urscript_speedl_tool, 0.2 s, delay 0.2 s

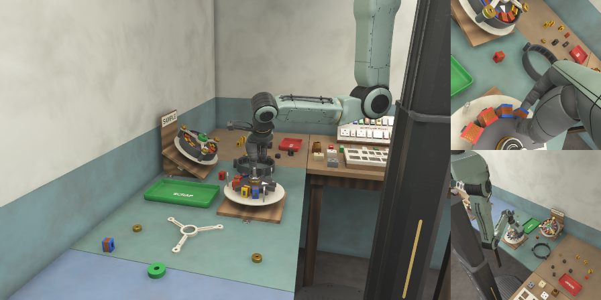R 93 414 1001, -1 100 -10, 3 10 99, 7, tips 20 38 148, 21 74 151, 8 54 76, -14 52 68. Base. Camera 512, 0 32 95, 100 0 0

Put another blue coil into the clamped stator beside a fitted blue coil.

speedl(in_tool([0.000, 0.000, 0.000, 0.00, 0.00, 0.00]), a=5)
rq_move(238)
set_thumb([0.000, -0.015, 0.001])
set_index([-0.005, 0.031, 0.005])
set_middle([0.000, 0.000, 0.000])
set_ring([0.000, 0.000, 0.000])
set_base([0.000, 0.000, 0.00])
